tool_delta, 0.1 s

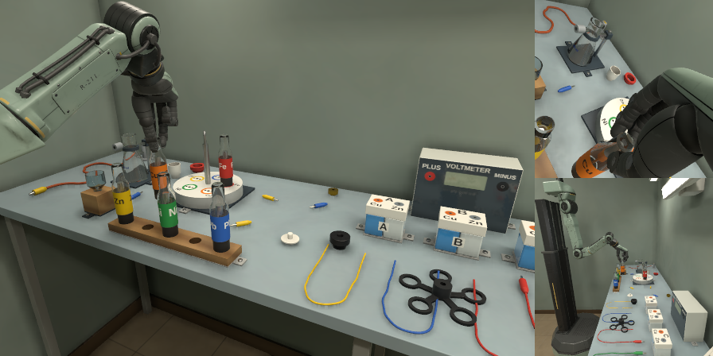R -251 211 764, 0 100 1, -6 -1 100, 15, tips 19 38 148, 30 73 150, 8 71 149, -13 50 70. Base. Camera 427, 0 37 93, 100 1 0

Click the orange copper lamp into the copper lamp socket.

R469539498500500500486t504529489i497485495m499487494r500501498 B500500500
